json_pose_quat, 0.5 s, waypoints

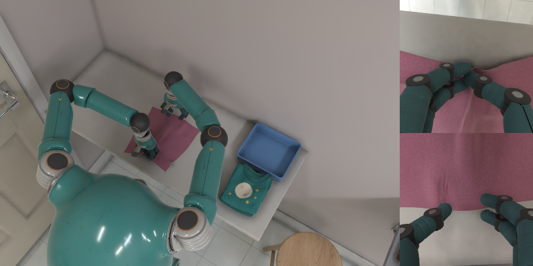R 575 71 841, 0 3 -100, 10 99 3, 35, tips 0 -27 146, 12 25 147, -12 25 147. L 372 95 815, -1 -3 -100, 10 99 -3, 0, tips 0 5 142, 12 -3 144, -12 -4 145. Base. Camera -254 -399 2280, 47 20 -86, 40 -92 1
{"right": {"position": [0.575, 0.071, 0.841], "rotation": [0.002, 0.052, 0.999, 0.015], "gripper": 0.035, "thumb": [0.000, -0.027, 0.146], "index": [0.012, 0.025, 0.147], "middle": [-0.012, 0.025, 0.147]}, "left": {"position": [0.372, 0.095, 0.815], "rotation": [0.002, -0.050, -0.999, 0.016], "gripper": 0.000, "thumb": [0.000, 0.005, 0.142], "index": [0.012, -0.003, 0.144], "middle": [-0.012, -0.004, 0.145]}, "base": [0.000, 0.000, 0.000]}

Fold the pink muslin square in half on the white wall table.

{"right": {"position": [0.573, 0.072, 0.821], "rotation": [0.002, 0.057, 0.998, 0.014], "index": [0.012, 0.026, 0.147], "middle": [-0.012, 0.026, 0.147]}, "left": {"thumb": [0.000, -0.019, 0.126], "index": [0.012, 0.015, 0.134], "middle": [-0.012, 0.018, 0.132]}}
